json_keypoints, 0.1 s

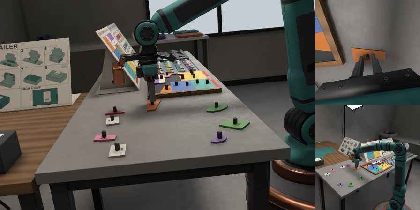R 631 214 34, 0 0 -100, -34 94 0, 22. Camera 378 1248 331, 21 -93 -30, -98 -19 -9
{"arm": {"points": [631.2, 214.4, 153.9, 638.1, 194.5, 33.9, 624.0, 233.8, 33.9]}}

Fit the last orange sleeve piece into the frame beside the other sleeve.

{"arm": {"points": [631.8, 214.1, 142.0, 638.9, 194.2, 22.0, 624.7, 233.6, 21.9]}}
